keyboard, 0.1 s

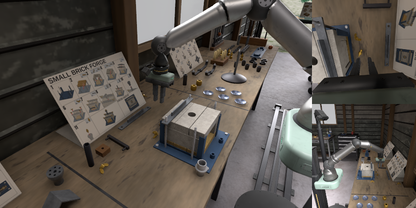R 12 416 729, -3 100 -6, -83 0 55, 22. Base. Camera 556, 0 52 86, 100 0 0

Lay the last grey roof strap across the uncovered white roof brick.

> a18 f11 w12 k1
